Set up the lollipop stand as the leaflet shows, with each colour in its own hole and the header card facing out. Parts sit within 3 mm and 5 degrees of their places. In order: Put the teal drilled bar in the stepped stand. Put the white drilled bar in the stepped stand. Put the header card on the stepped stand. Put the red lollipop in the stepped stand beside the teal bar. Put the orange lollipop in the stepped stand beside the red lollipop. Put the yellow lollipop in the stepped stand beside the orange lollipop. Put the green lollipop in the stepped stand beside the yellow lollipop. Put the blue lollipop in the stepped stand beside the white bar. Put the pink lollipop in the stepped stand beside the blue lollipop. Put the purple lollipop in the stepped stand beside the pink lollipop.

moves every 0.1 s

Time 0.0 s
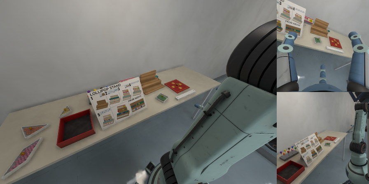C539 R594590334466526590594510533142t500418647i571541647m429541647e553513278

hold
R500497500
R500491500e500491500
R499483501e502482499
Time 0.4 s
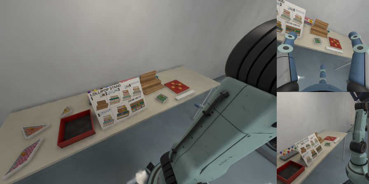C539 R594589334466526590594510533142t500418647i571541647m429541647e552514278

R499477502e501477499
R499473501500500500500e498476498
R499476500e500477498
R499479500e503477498
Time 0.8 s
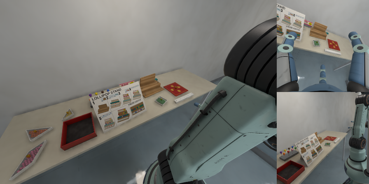C539 R593589335465525590594510533142t500418647i571541647m429541647e551514277

R500481500e504478498
R501484500e506479497
R501491499e506485497
hold
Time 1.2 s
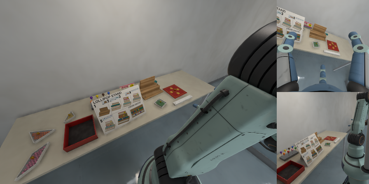C539 R593591335466526590594510533142t500418647i571541647m429541647e553514276

hold
hold
hold
hold
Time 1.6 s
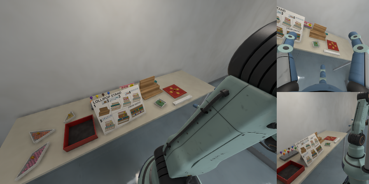C539 R593591335466526590594510533142t500418647i571541647m429541647e553514277

hold
B501498499
B502495498
B502491497
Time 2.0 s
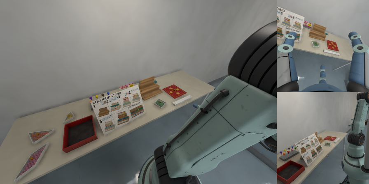C539 R593591335466526590594510533142t500418647i571541647m429541647e553514277

B503489496
B503487495
B504484494
B505482493
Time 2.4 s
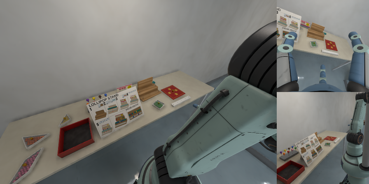C539 R593591335466526590594510533142t500418647i571541647m429541647e552514276

B506480492
B506477491
B506475490
B507473489
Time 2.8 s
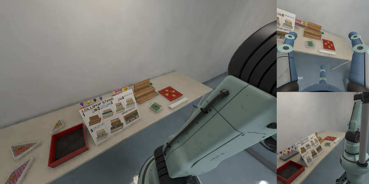C539 R593591335466526590594510533142t500418647i571541647m429541647e552514276

B508471488
B508469488
B508468487
B508466487
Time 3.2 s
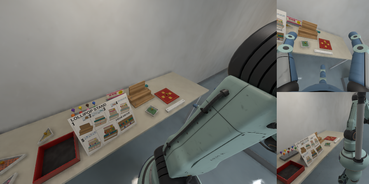C539 R593591335466526590594510533142t500418647i571541647m429541647e552514275

B509465486
B510464486
B510462485
B510462485
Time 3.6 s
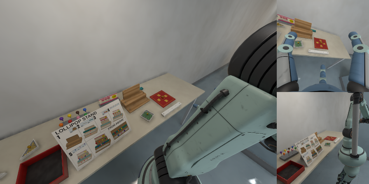C539 R593591335466526590594510533142t500418647i571541647m429541647e553514277

R501500500 B510461485
B510461485
B510461485
B510461484
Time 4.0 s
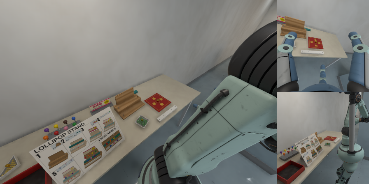C539 R593591335466526590594510533142t500418647i571541647m429541647e552514275

B510460484
B510461485
B510461485
B509463485
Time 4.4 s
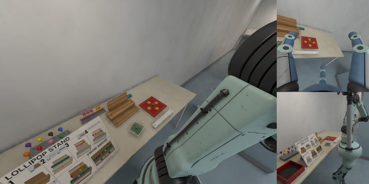C539 R593591335466526590594510533142t500418647i571541647m429541647e552514275

B509463485
B509464486
B509465487
B509467487
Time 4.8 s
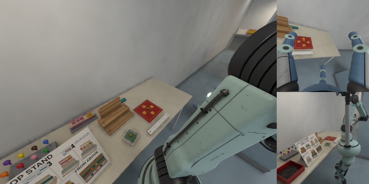C539 R593591335466526590594510533142t500418647i571541647m429541647e552514275

B508469487
B507471488
B507472489
B507474490
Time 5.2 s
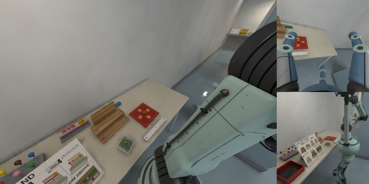C539 R593591335466526590594510533142t500418647i571541647m429541647e552514275

B507476491
B506478492
B505481493
B504484493
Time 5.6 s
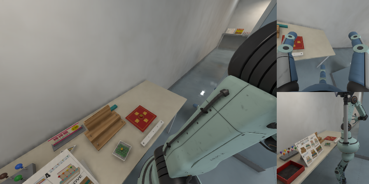C539 R593591335466526590594510533142t500418647i571541647m429541647e552514276

B504486494
B503488495
B502491497
B502494498
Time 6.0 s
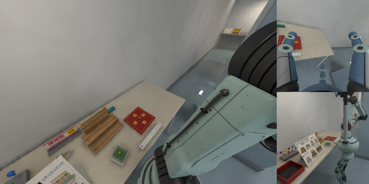C539 R593591335466526590594510533142t500418647i571541647m429541647e552514276

B501496498
hold
hold
hold
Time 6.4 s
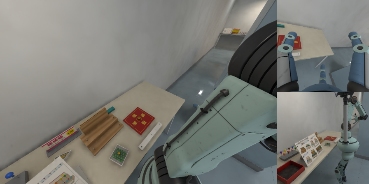C539 R593591335466526590594510533142t500418647i571541647m429541647e553514277

hold
hold
R490504508500497497500t500502500i498499500m502499500
R479508517499493494500t500512500i490494500m510494500
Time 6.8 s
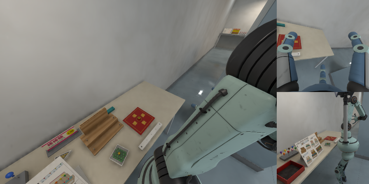C539 R590592337463527589593507536142t500420647i569540647m431540647e552514277

R470511525499489491500i490494500m510494500
R464513530499487488500t500510499i491495499m509495499
R461515532499486487500t500506499i491495499m509495499
R461515531499486488500t500505500i490494500m510495500
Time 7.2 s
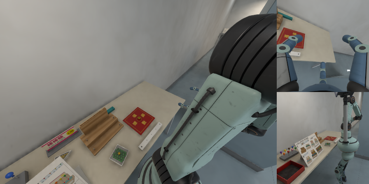C539 R574598350452535580584492554114t500434646i555532646m445532646e547513282

R461515531499486488500t500505500i489494500m511494500
R460515530499486488500t500507500i489494500m511494500
R459516528499486488500t500508500i490494500m510494500
R458517526499486487500t500509500i490494500m510494500
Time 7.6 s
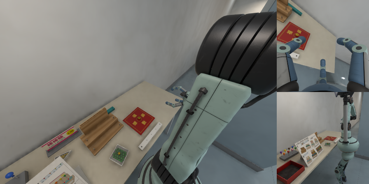C539 R556606363443546568568479570088t500442646i543525647m457525647e543513286

R457517525499486487500t500509500i490494500m510494500
R456517524499487488500t500509500i496498500m504497500
R456517522499487488500t500508500i496498500m504497500
R455518520499486488500t500511500
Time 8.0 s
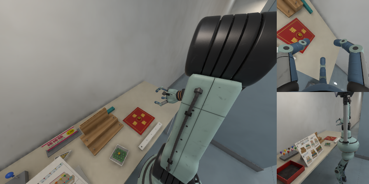C539 R538613372441557557549470582072t500452646i536521647m464521647e538513290

R456518520499486488500t500505499i491495498m509495498
R455518521500486488500t500503500i499499500m501499500
R454518521500486488500t500506500i493496499m507496499
R455518520499487488500t500514498i486492496m514492496
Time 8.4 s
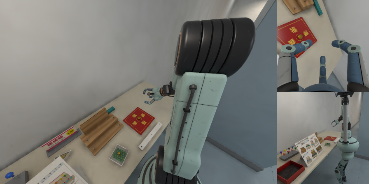C539 R516623381442570542521464591055t500462646i529517646m471517646e534515297

R455518520499487488500t500501501i503501501m497502501
R454518521499486487500t500496501
R454519521499486487500t500494501
R454518521500487488500
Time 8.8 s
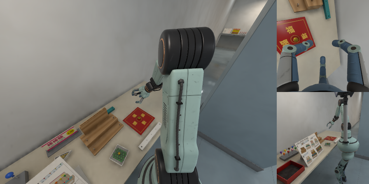C539 R495631390449581529495464593061t500461647i533519647m467519647e528519307

R453518521500486489500i501501500m499501500
R454518521499486489500
R455518521499487488500
R454518520500487488500
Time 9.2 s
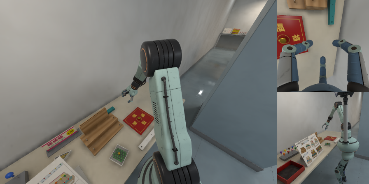C539 R475640398460590518469468590062t500461647i534519647m466519647e517527320

R452519518500486488500
R452520515500486488500
R452520512500486488500
R452521508499487489500
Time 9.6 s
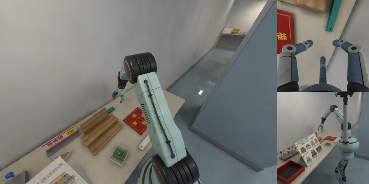C539 R454649404475596510445478580062t500461647i534519647m466519647e503540331

R452522504499487489500
R452522502500486488500
R455523500500487489500
R460524500500488490500
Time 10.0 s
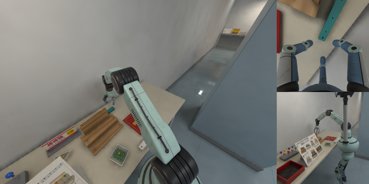C539 R435659405491600505427490567062t500461647i534519647m466519647e487557337

R474524500500493494500
R487522500500498498500
R496513501
hold
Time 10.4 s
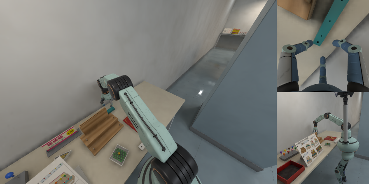C539 R429666405495600504424494564062t500461647i534519647m466519647e480568339

hold
hold
R501510500
R502519501
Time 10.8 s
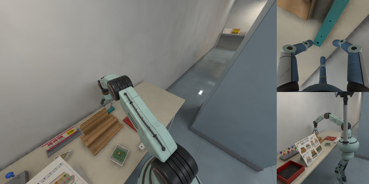C539 R429670405495600504424494564062t500461647i534519647m466519647e480569339

R502525502
R502526502499499500500
R501527501
R500526501500500500500
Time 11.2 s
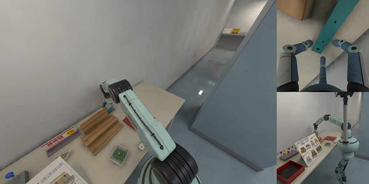C539 R430681406495600503423494564062t500461647i534519647m466519647e479576342

R499520501
R499515501
R500508500
hold
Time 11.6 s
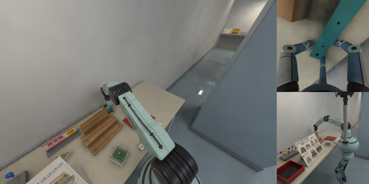C539 R430686406495600503423494564062t500461647i534519647m466519647e478581343

hold
R500500500t500506500i494497500m506497500
Rt500504500i498499500m502499500
Rt500505499i494496498m506496498
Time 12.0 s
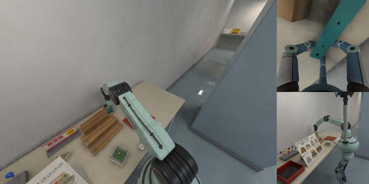C539 R430686406495600504423494564054t500465647i530518647m470518647e478581343

Rt500504500i496497500m504497500
Rt500504500i496498500
Rt500499500i501501500m503498500
Rt500501500i500499500m502499500
Rt500505499i495496499m504497499
Rt500508498i491494497m508495497
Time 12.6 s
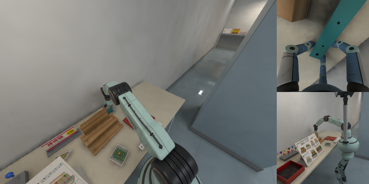C539 R430686406495600504423494564048t500467647i527516646m474516647e478581343

hold
Rt500508498i495495498m506495498
Rm503495499
Ri498495499m502495499
hold
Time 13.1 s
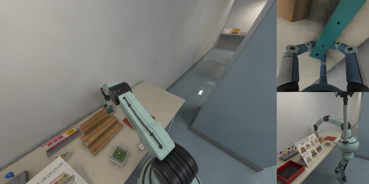C539 R430686406495600503423494564042t500467647i523515645m478515646e478581343

R499499501
R492499507i498494499m501494499
R485500512
R484501513
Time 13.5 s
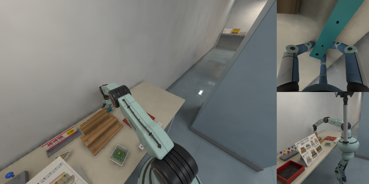C539 R426686409495600503423494564042t500467647i523514646m478515646e477587344

R487500511
R493500506i499496499m500493499
hold
hold
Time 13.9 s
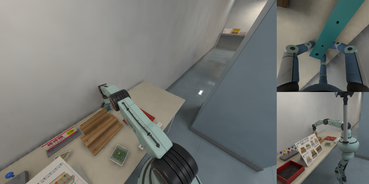C539 R423686412495600503423494564042t500467647i523514646m478515646e476595345

hold
Rt500504499i500498500m500497500
Rt500501500i500500501m500501500
Rt500498500i502501500m498501500
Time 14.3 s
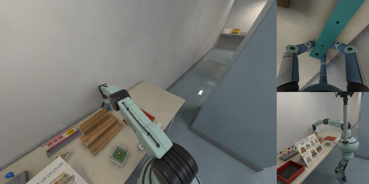C539 R423686412495600503423494564044t500466647i524515646m478516646e476594345

Rt500496500i504502500m496502500
Rt500493500i509504500m490504500
Ri509504500m490504500
Rt500499499m493502500
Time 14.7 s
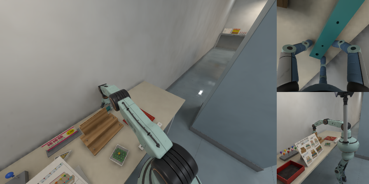C539 R423686412495600504423494564061t500459647i532519646m468519646e476594345

Ri503501500
hold
hold
R500494500
R500483499
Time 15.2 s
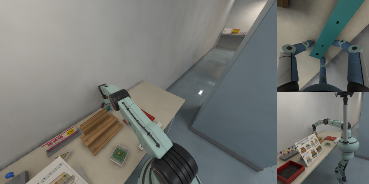C539 R423685411495600504423494564062t500461646i534519646m467519646e476594344

R497474493501500500500m500500501
R490470482502500501500
R484472472502500503500
R480478467502499503500
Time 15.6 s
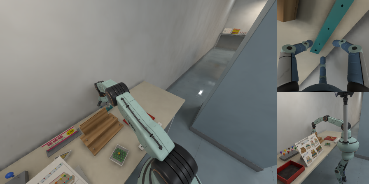C539 R420675406494600506423491564062t500461646i534519646m466520647e475578339

R478483465503499503500
R478488466503499504500
R482497475502499503500
R489509487
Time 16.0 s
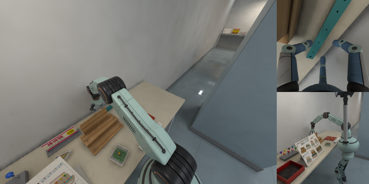C539 R411668392488599510423484562062t500461646i534519646m466519647e472566331

R494513496
hold
hold
hold
